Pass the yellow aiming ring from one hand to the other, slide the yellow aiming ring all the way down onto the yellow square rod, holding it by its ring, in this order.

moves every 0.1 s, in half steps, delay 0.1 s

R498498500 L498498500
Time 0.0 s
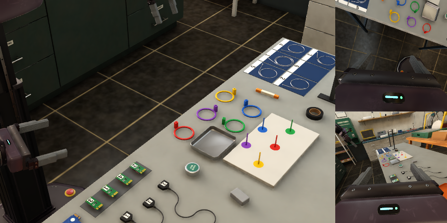C538 R429690467583514554553509416110e308633446 L497696637530591473452490413110e483571615

hold
L502500500500498498500
R496500501 L508504501501494494500
L516506500501490490500e490496517
L522508501502488488500e485494524
L528510500500484486500e484496526
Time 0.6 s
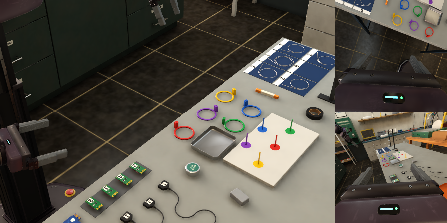C538 R429690467583514554553509416110e308633446 L500697637536590475457493410110e482571617

L533514496500480484500e482500530
L537516493502478484500e479500534
L540514489502478482500e477504537
L542514485501476480500e477510539
L543514480500476482500e477516537
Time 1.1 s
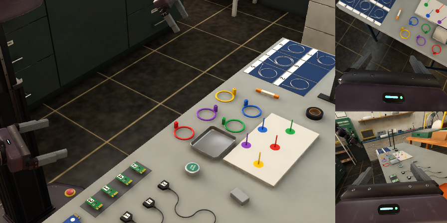C538 R429690468583514554553509416110e308632446 L511702635554583485475499403110e477571626

L544512474500476482500e479518536
L542508469500476482500e481524534
L543504463500478484500e482526532
L542500457500478484500e484530528
L541496453500480484500e489532523
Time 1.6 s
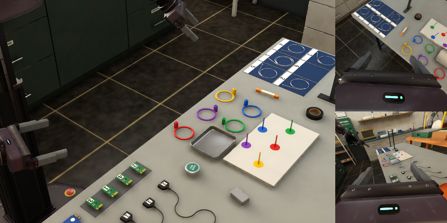C538 R429690468583514554553509416110e308632446 L524705627569573499497501400110e471577636

L539490451500484486500e491532519
L537486448500486488500e494532515
L533482452500488488500e499530508
L528478455500490488500e499528506
L526476459499492490500e499526504
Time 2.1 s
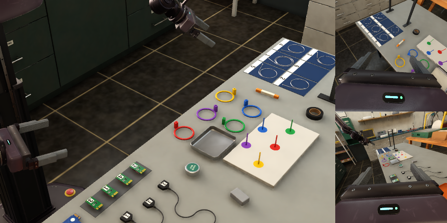C538 R429690467583514554553509416110e308633446 L536701612577563510513501401110e469587641

L521478464501494492500e502520502
L516482474501496494500e502518500
L511486481501496496500
L504490488500498498500
hold
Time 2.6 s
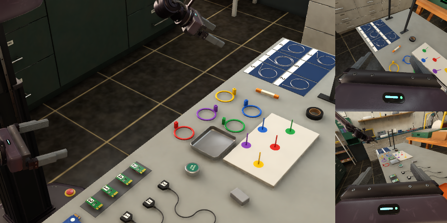C538 R429690467583514554553509416110e308632446 L541697605580559514517500401110e469591642

hold
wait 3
L496498501
hold
hold
hold
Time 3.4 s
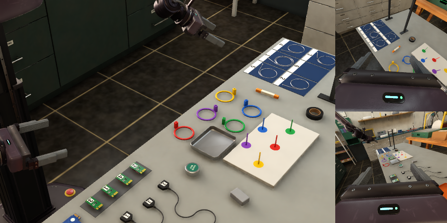C538 R429690468583514554553509416110e308632446 L540697605580559514517500401110e469590642

R498500500 L496500499
R498508500e502512500 L496508499e500512500
R498520500e502524500 L498520502e500524500
R496532499e502534500 L498530500e502534498
R496540499e504540501 L498538500e504542499
R498544502e504542501 L498542502e504546499
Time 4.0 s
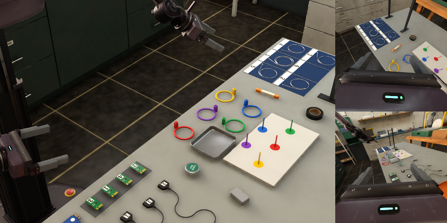C538 R429696467583514554553509416110e308637446 L540703605580559514517500401110e469595641

R498540502e504540499 L498538500e502542498
R498538500e502540498 L496538499e502542498
R498538500e502542500 L496538501e502542498
R498536500e502540500 L498534502e500540500
R498536502e502538500 L498536500e500542500
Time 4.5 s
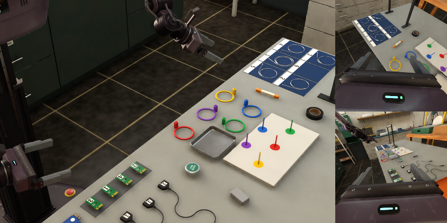C538 R429708467583514554553509416110e309648446 L540715605580559514517500401110e470607641

R498536502e502538500 L498534500e502540498
R498534500e500538500 L498532500e502538498
R496536499e500538498 L498536500e500540500
R496538499e500540498 L498538500e500542500
R498540500e502544500 L496540501e502544500
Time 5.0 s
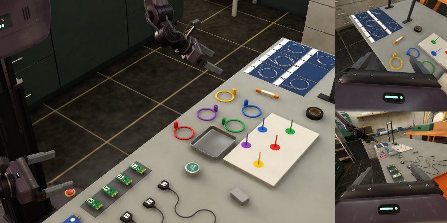C538 R429719467583514554553509416110e309659446 L540725605580559514517500401110e469617641

R498538502e502542500 L496538501e500542500
R498538502e502540500 L498536500e500542500
R498536500e502538500 L498534500e502540498
R498532500e502536498 L498532500e502536498
R498534500e500538498 L498532500e500538500
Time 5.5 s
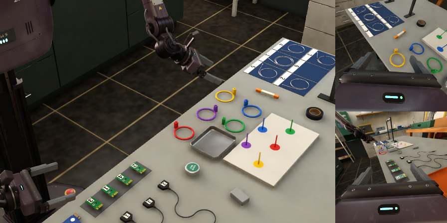C538 R429730467583514554553509416110e309672446 L540737605580559514517500401110e470630641

R498530500e498538498 L498530502e498536502
R496520499e496528499 L498520502e496526501
R496508499
hold
L496500499
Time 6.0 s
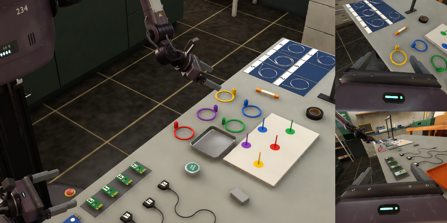C538 R429735467583514554553509416110e308677446 L540741605580559514517500401110e469635642

hold
hold
L500502500500500498460
L502504500500500498460
L506510503500498500460
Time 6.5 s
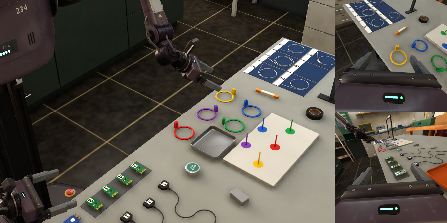C538 R429735467583514554553509416110e308677446 L541742605580558514517500401110e469636641

L510514503
L512516502
L512516502500498500460
L510516501500498498460
L512516502498498498460
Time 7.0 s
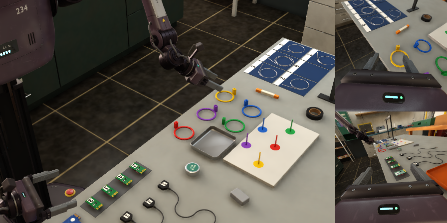C538 R429735467583514554553509416110e308677446 L544747606580558515519500402061e471640640

L512518504498500500466
R498500502 L510516501500500500500
L508516501
L508516501
L508514503
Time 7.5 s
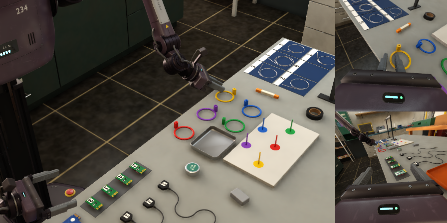C538 R429735467583514554553509416110e308677446 L547752606580558515519500402020e473645639

L506512503
L502508502
L500504500
hold
L500502500
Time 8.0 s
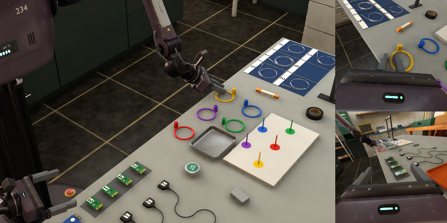C538 R429735467583514554553509416110e308677446 L549754607580558516519500402020e474648638

hold
L500502500500500500480
hold
hold
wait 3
L498502500
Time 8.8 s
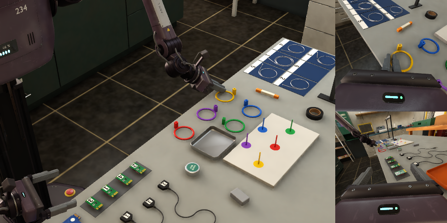C538 R429735467583514554553509416110e308678446 L549754607580557516519500402005e474648638

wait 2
L498494498
L497484496
L495466493
L491454491
L483450478500506500500
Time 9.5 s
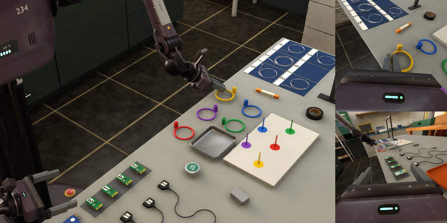C538 R429735467583514554553509416110e308678446 L549751606580558516519500402005e473645638

L477452463500514500500
L469460445500520500500
L461472432500526498500
L454482421498530498500
L453486415498534500500
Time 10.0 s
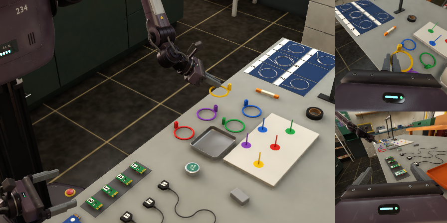C538 R429735468583514554553509416110e308678446 L542740593582558504504500400005e470637641

L451488415500534500500
L449488414500534498500
L449490414498534498500
L447494412498534500500
L445498412500534500500
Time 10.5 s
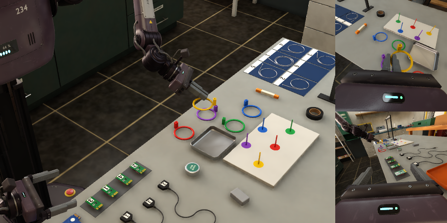C538 R429735467583514554553509416110e308678446 L528737569579557477472500404005e471639640

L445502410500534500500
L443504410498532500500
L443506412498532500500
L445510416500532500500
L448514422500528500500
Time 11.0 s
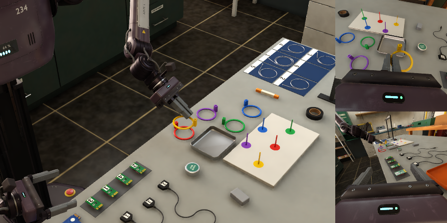C538 R429735467583514554553509416110e308678446 L513738544568557453444499417005e474649637

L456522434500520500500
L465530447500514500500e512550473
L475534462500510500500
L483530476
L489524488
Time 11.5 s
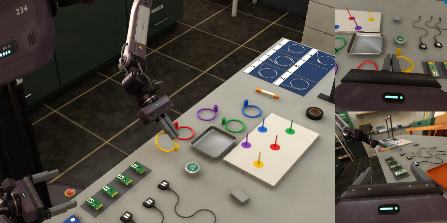C538 R429735467583514554553509416110e308678446 L503745527558557442429500429000e477663631

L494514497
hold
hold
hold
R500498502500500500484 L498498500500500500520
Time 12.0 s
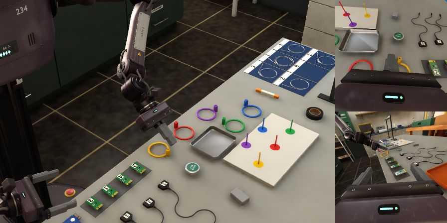C538 R429735467583514554553509416110e308678446 L501749525558557442429500429000e477666629

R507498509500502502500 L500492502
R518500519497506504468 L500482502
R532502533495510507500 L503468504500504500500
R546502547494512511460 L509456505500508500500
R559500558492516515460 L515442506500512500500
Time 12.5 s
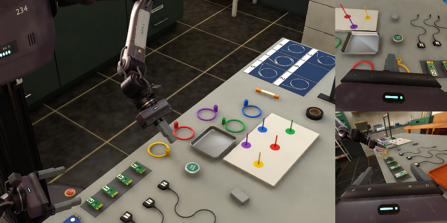C538 R433736471585518550549509413110e309679447 L502745525557557441428500430005e477663630

R568502566492520517460 L519432509500516500500
R571502570492520517500 L523424509500520500500
R572500568490520517460 L523424511500522500500
R570502568490520517460 L523422511500524500500
R568504568492520517460 L525422509500524500500
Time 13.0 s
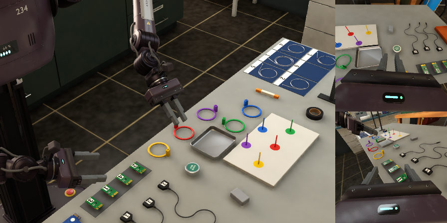C538 R452736489588534533532508406070e320692451 L508726527547557433418500443020e473644638

R568502568492520517460 L525422509500524500500
R566504565490520517460 L523424509500522500500
R562510565492518517460 L519432509500520500500
R559514560492518515471 L515444508500518500500
R550518551492514511500 L511460506500512500500
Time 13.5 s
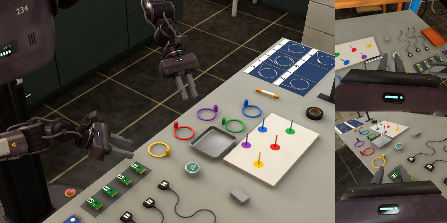C538 R472738508585550513513504401035e343707463 L515706530531557424408500462020e465630644

R539518542495510509500 L506476501500508500500
R525514528497508506500 L500486498
R512508516
R503504506500502502500
hold
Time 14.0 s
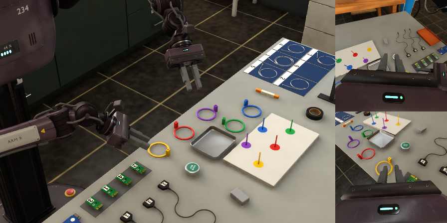C538 R482743519582557503504500400020e358711473 L517700531526558422405500468020e463628645

L498498502
hold
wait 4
R496498499
hold
R496498499
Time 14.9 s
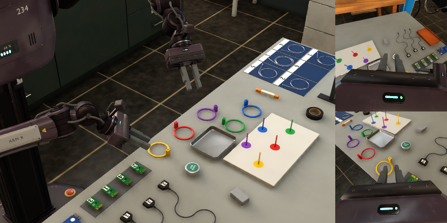C538 R482743519582558503503500400020e358711473 L517700531526558422405500468020e463628645

hold
hold
R504506501500498498500
R512514500
R522524499500498500500
R528532500500498500500
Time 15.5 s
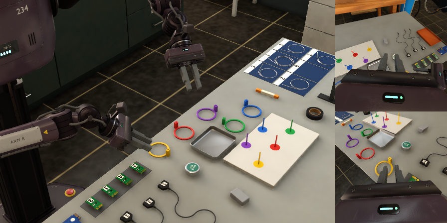C538 R484745519582557504504500400020e359711473 L517700531526558422405500468020e463628645

R526532499
R520528501500498500500
R514522500
R508516499
R504508501
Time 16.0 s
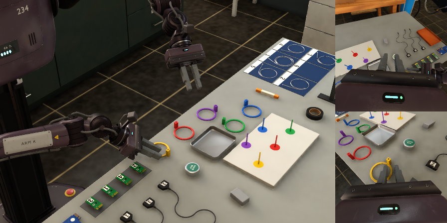C538 R491754519582558505506500400020e365710477 L517700531526558422405500468020e463628645

R500504500
hold
hold
R498502500500500500480
hold
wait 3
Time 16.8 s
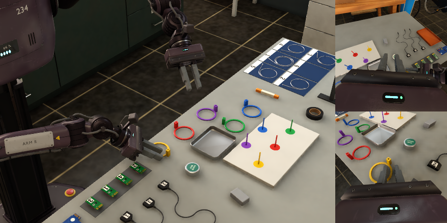C538 R491754519582557505506500400020e365710477 L517700531526557422405500468020e463628645

hold
hold
hold
R498492498e499502506 L498498498
R498482498
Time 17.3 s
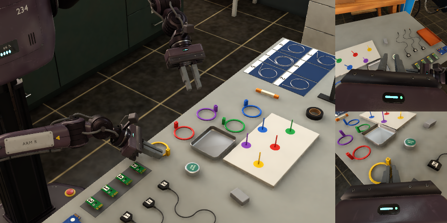C538 R491754519582557505506500400006e365710477 L517700531526558422405500468020e463628645

R502462498 L498498498
R505448495 L497498496
R513436492500498500500 L499500494
R524432487500496500500 L499500492
R541430479500496498500e534488503 L499500492
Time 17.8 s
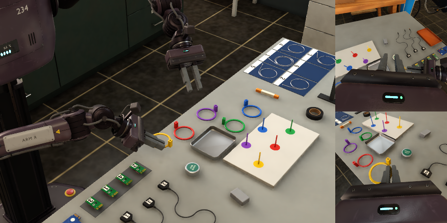C538 R494742517582557505507500400006e366709476 L517700530526558423405500468020e464629644

R552432471498494498500e543484508 L501502490
R561436466498492500500e556478507 L504508486
R565438464500494500500e562470506 L505514480
R559444468500494500500e558468506 L503520478
R548452474498494500500 L503520478
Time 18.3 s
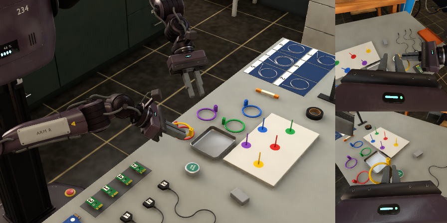C538 R512723508581557510513499401006e382702477 L519704525526558422405500468020e469635642

R531466482 L502516482
R518476488500498498500 L500510488
R505488495 L499504494
hold
R498498500
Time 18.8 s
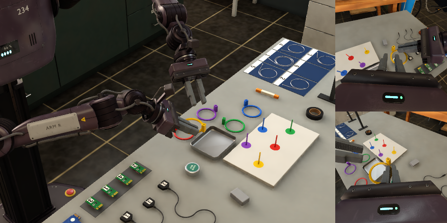C538 R518718505581557512515498401006e387699477 L520707522526557422405500468020e471639640

hold
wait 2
L497504496
L500512488
L503524478
L506532471
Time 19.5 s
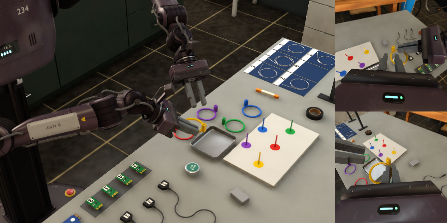C538 R518718505582557511515498401006e387699477 L520708521526558422405500468020e472641639

L506532473500500498500
L503526478
L502520486
L499514492
L499508496
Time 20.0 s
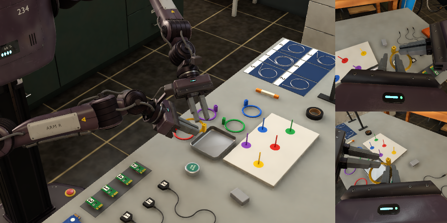C538 R518718505582557512515498401006e387699477 L522717514526557423405500468020e477650634

L498504498
hold
L496500499
L496498499500500500480
hold
hold
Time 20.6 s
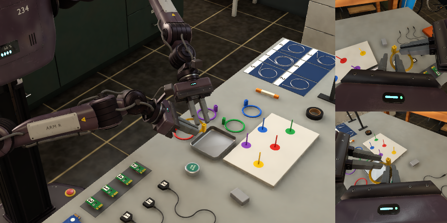C538 R518718505582557511515498401006e387699477 L523718513526557423405500468020e477651633

hold
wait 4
R496498499500500500511
hold
hold
hold
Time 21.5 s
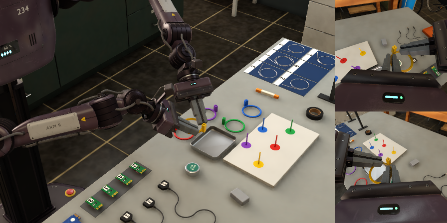C538 R518718505581557511515498401006e387699477 L523718513527557423405500468005e477651633

hold
L498498502
R496496499
R494492499
R488486498
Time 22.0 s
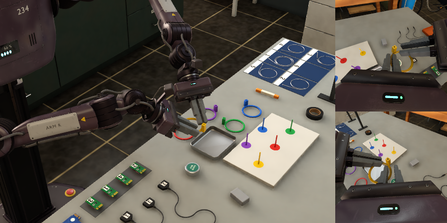C538 R518718505581557511515498401017e387699477 L523718513526557422405500468005e477651633

R478478497
R462470495500500500524 L498498500500498500500
R445464491 L498498498
R431462487500500500540e459524492 L501500496500492500500
R418468483500500500540e448528495 L507500495502486500500
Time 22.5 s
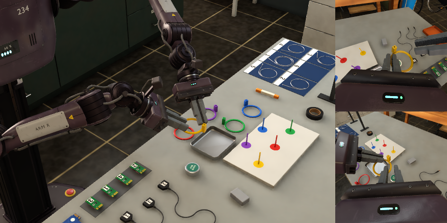C538 R508710503581557511515498401017e382701474 L523718513528558423406500466005e477651633

R408476480500500500540e440528494 L511502491502480502500
R404482477500500500540e436526493 L518504488501472504500
R404486475500500500540e436524495 L520506489503466504500
R404488475500500500540e436520497 L522506489506464503500
R410490478500498500529e442514498 L522506487504464503500
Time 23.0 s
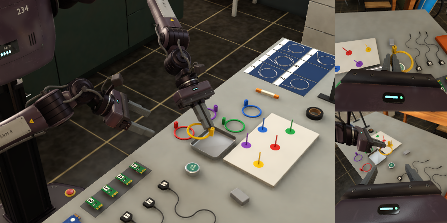C538 R483705497582556511514498401088e364709473 L528720510544560433417498444005e480656629

R422492479e452510498 L522506489503466504500
R440494484500500502500e466504497 L520506489503466504500e518530456
R459496490 L520506489503464504500
R476498495 L520506489503464504500
R490498499 L520506489503466504500
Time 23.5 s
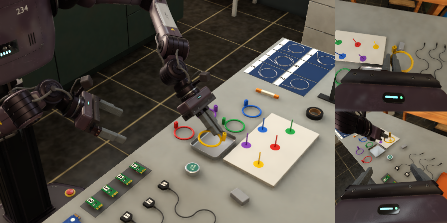C538 R466703492581557511515498401110e351711472 L534723507560565453441497420005e484665619

L519506490503466504500
L517506490503464504500
L517504490504464503500
L515506490504466503500
L515506490503466504500
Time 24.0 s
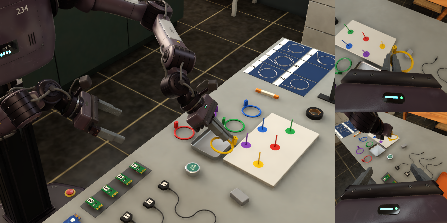C538 R466703492581557511515498401110e350711472 L540725504569568477471498404005e486675602

L515506490503464504500
L516508488503464504500
L516512488503466504500
L514516488503468504500
L512518489504472503500
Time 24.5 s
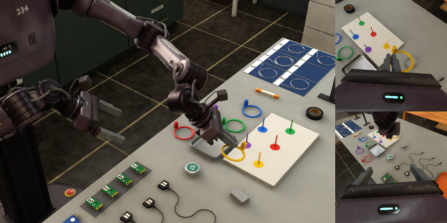C538 R466703492581557511515498401110e351711472 L546728501569572503504500400005e484684581

L509514493502478500500
L504510497502486500500
L500504498
L498500500500498500500
hold
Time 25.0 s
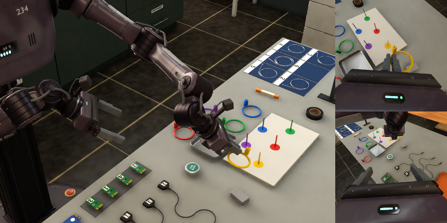C538 R466703492581557511515498401110e350711472 L548732499567573515519503402005e482684570

hold
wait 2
L503498504
L511500510500498502500
L522504517502498502500
L529506522502498502500
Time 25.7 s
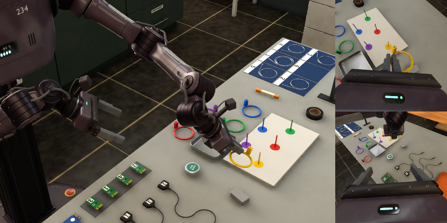C538 R466703492581557511515498401110e350711472 L550732500566574515520503402005e482683570

L535506525502498502500
L535508527502498502500
L529508522502498502500
L522508517
L513506510
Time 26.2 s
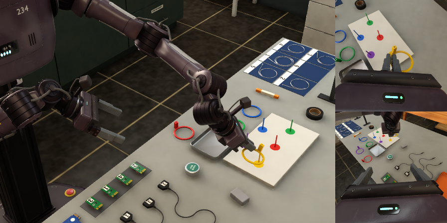C538 R466703492581557511515498401110e350711472 L560735507564575518522505403005e485679570

L503502504
hold
L498498502
hold
hold
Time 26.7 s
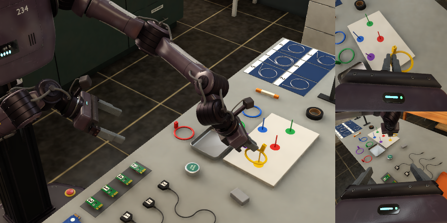C538 R466703492581557511515498401110e350711472 L562737508564575518522505403005e485679571

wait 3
L494496499
hold
L496496501
hold
hold
L496500501
L496502501
